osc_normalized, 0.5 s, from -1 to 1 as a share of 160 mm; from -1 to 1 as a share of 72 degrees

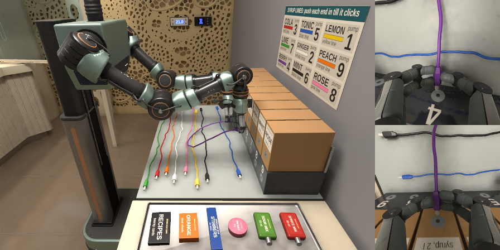R 630 -177 137, 5 0 -100, -2 100 0, 8, tips 0 -14 130, 12 11 131, -12 12 130. L 626 81 42, 3 -22 -97, 3 97 -22, 8, tips 0 13 129, 12 -12 131, -12 -12 131. Base. Camera 448 -969 592, -3 88 -47, 100 2 -3

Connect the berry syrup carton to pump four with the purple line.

[0.000, 0.001, -0.002, 0.000, 0.000, 0.000, 1.00, 0.000, 0.000, 0.000, 0.000, 0.000, 0.000, 0.000, 0.000, 0.000, 0.015, -0.001, -0.037, 0.023, 0.000, -0.001, 1.00, 0.000, 0.000, 0.000, 0.000, 0.000, 0.000, 0.000, 0.000, 0.000, 0.000, 0.000, 0.000]
